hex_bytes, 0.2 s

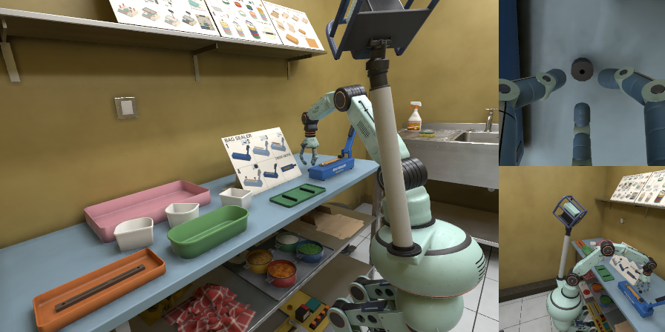R 325 379 1430, 0 100 0, -37 0 93, 37, tips 0 -26 147, 23 13 146, -23 13 147. Base. Camera 435, -2 25 97, 100 7 0

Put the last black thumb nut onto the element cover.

8087FC87B800800800B2E8007D07FF8218148017DB80D801800800800
